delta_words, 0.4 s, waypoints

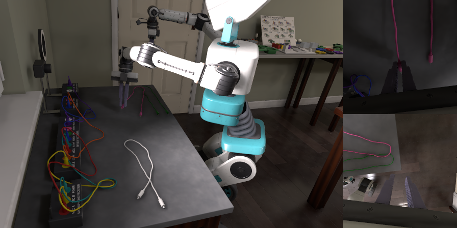R -87 449 1585, 0 100 1, -5 -1 100, 30. L -195 604 1185, -1 95 -32, 100 1 -2, 10. Base. Camera 1370, 4 47 88, 100 -9 0

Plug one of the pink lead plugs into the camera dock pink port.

R right 0 tipaway 0 L left 51 up 60 near 3 tipaway 16 ccw 18 tipleft 2 close 10 B500500500
